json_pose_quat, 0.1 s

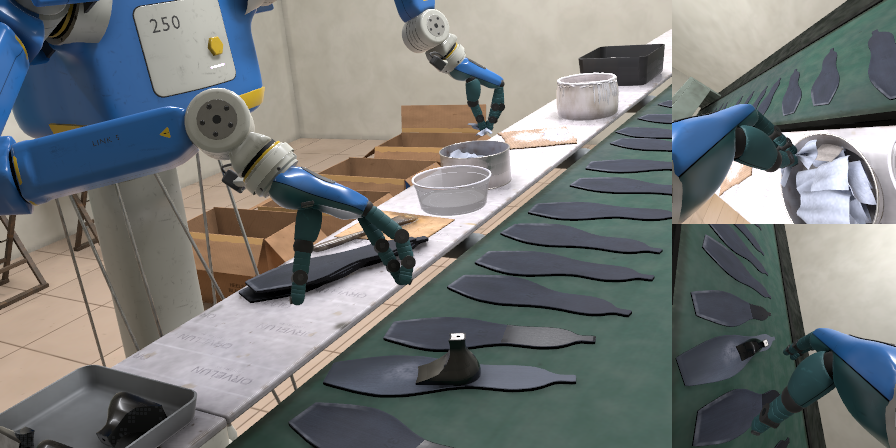R 584 -173 135, 31 -21 -92, 64 77 4, 96, tips 15 -12 123, 21 103 125, 4 106 125. L 242 602 115, 0 1 -100, -63 -77 0, 0, tips 15 -38 126, 22 -50 125, 6 -48 125. Base. Camera 1179 -757 479, -68 66 -31, 72 68 -13
{"right": {"position": [0.584, -0.173, 0.135], "rotation": [0.188, 0.335, 0.922, -0.048], "gripper": 0.096, "thumb": [0.015, -0.012, 0.123], "index": [0.021, 0.103, 0.125], "middle": [0.004, 0.106, 0.125]}, "left": {"position": [0.242, 0.602, 0.115], "rotation": [0.003, -0.942, 0.336, 0.002], "gripper": 0.000, "thumb": [0.015, -0.038, 0.126], "index": [0.022, -0.050, 0.125], "middle": [0.006, -0.048, 0.125]}, "base": [0.000, 0.000, 0.000]}

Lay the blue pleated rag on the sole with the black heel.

{"right": {"position": [0.558, -0.217, 0.142], "rotation": [0.187, 0.335, 0.922, -0.049], "thumb": [0.015, -0.013, 0.123], "index": [0.021, 0.106, 0.124], "middle": [0.004, 0.107, 0.125]}, "left": {"position": [0.268, 0.545, 0.116], "rotation": [0.001, -0.919, 0.395, 0.000], "thumb": [0.019, -0.076, 0.106], "index": [0.018, -0.026, 0.113], "middle": [0.005, -0.037, 0.118]}}
